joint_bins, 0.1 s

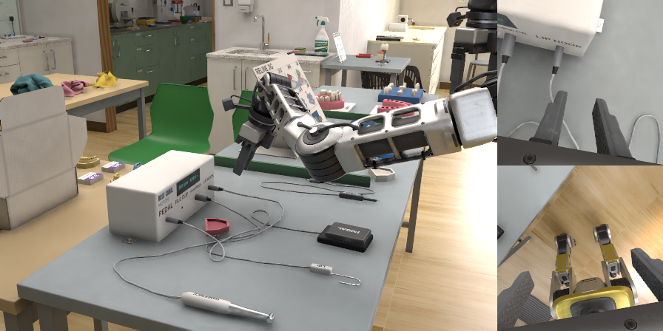R joints 117 20 -78 114 -58 98 -81, 278 -24 300, 0 0 -100, 0 -100 0, 110. L joints 63 33 -47 68 40 -91 54, 617 331 89, 31 21 -93, 57 -82 1, 30. Torso joints 435. Camera -377 977 494, 79 -53 -32, -55 -83 1

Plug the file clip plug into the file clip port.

128 128 128 128 128 128 128 255 126 122 127 134 125 124 137 71 128
